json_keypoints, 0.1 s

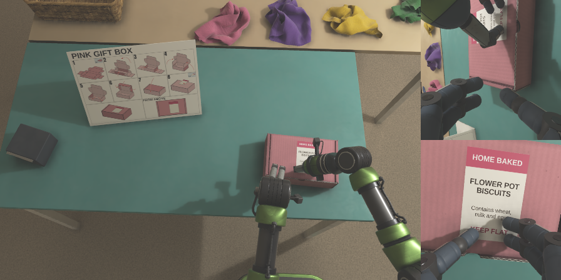R 551 22 94, 21 -2 -98, 14 -99 5, 28, tips 0 -23 146, 12 22 147, -12 22 146. L 501 144 164, 68 -22 -70, -69 14 -71, 20, tips 0 19 145, 12 -18 147, -12 -18 146. Base. Camera 173 332 1309, 36 2 -93, 4 -100 0
{"right": {"points": [524.7, 23.8, 211.5, 547.2, 45.6, 93.1, 553.8, -2.3, 95.5], "thumb": [0.0, -23.2, 145.8], "index": [11.5, 22.2, 146.7], "middle": [-11.5, 22.4, 146.5]}, "left": {"points": [419.5, 170.5, 248.4, 487.2, 147.1, 150.0, 514.8, 141.6, 178.6], "thumb": [0.0, 19.2, 145.4], "index": [11.5, -17.8, 146.7], "middle": [-11.5, -18.2, 146.5]}, "base": [0.0, 0.0, 0.000]}

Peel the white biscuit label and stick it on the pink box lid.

{"right": {"points": [523.9, 24.1, 205.2, 546.3, 45.9, 86.8, 552.9, -2.0, 89.1], "thumb": [0.0, -23.6, 145.4], "index": [11.5, 22.5, 146.8], "middle": [-11.5, 22.4, 147.0]}, "left": {"points": [419.8, 170.6, 248.1, 487.3, 147.1, 149.6, 515.3, 141.6, 178.4], "thumb": [0.0, 19.4, 145.1], "index": [11.5, -17.9, 146.7], "middle": [-11.5, -17.6, 146.4]}, "base": [-0.1, 0.0, 0.000]}
